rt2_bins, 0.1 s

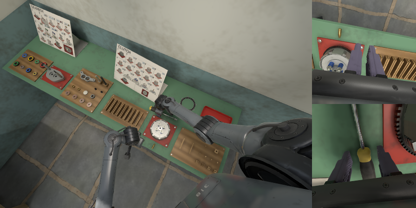R 437 -273 786, 0 0 -100, -43 90 0, 52. L 349 -7 944, 0 1 -100, 92 40 0, 15. Base. Head -39 69. Camera 203 -36 1803, 28 -23 -93, -64 -77 0

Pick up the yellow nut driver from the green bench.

0 128 128 126 128 128 128 113 128 128 128 128 128 128 215 128 128 128 128 128
